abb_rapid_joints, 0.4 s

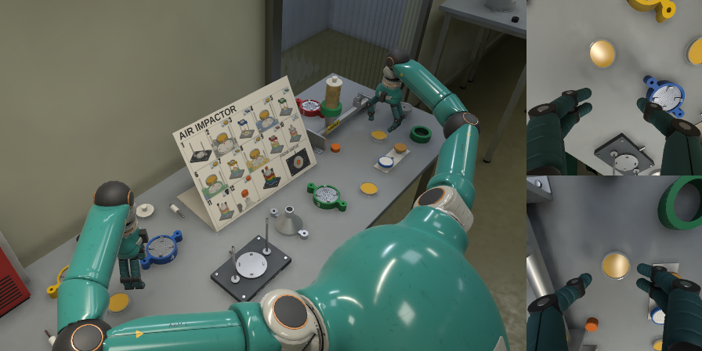R joints 78 88 -31 63 -95 103 -14, 528 -574 63, 2 1 -100, -99 -16 -2, 63, tips 0 -41 145, 12 40 146, -12 40 146. L joints 127 100 -87 111 -71 92 4, 453 360 100, 0 -1 -100, 83 -56 1, 63, tips 0 41 146, 12 -39 147, -12 -40 147. Torso joints 368. Base. Camera -206 503 957, 58 -45 -68, -61 -79 0
T_ROB_R: MoveAbsJ [77.9,87.7,-31.4,63.1,-94.7,103.4,-13.7], vmax, fine, tool0;
T_ROB_R: g_MoveTo 63.1;
T_ROB_R: Set_thumb [0.0,-40.6,145.5];
T_ROB_R: Set_index [11.5,39.6,146.4];
T_ROB_R: Set_middle [-11.5,39.6,146.4];
T_ROB_L: MoveAbsJ [126.7,100.3,-87.1,110.9,-71.4,91.6,3.8], vmax, fine, tool0;
T_ROB_L: g_MoveTo 63.4;
T_ROB_L: Set_thumb [0.0,41.0,145.7];
T_ROB_L: Set_index [11.5,-39.5,146.6];
T_ROB_L: Set_middle [-11.5,-39.5,146.6];
Set_torso [367.8];
Set_base [0.0,0.0,0.0];

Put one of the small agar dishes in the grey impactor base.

T_ROB_R: MoveAbsJ [79.6,86.2,-32.4,60.7,-96.2,104.3,-15.8], vmax, fine, tool0;
T_ROB_R: g_MoveTo 63.7;
T_ROB_R: Set_thumb [0.0,-40.8,145.4];
T_ROB_R: Set_index [11.5,40.1,146.3];
T_ROB_R: Set_middle [-11.5,40.1,146.3];
T_ROB_L: MoveAbsJ [119.8,103.9,-89.2,103.9,-75.0,86.5,0.4], vmax, fine, tool0;
T_ROB_L: g_MoveTo 63.9;
T_ROB_L: Set_thumb [0.0,41.1,145.6];
T_ROB_L: Set_index [11.5,-39.9,146.5];
T_ROB_L: Set_middle [-11.5,-39.9,146.5];
Set_base [0.1,0.0,0.0];
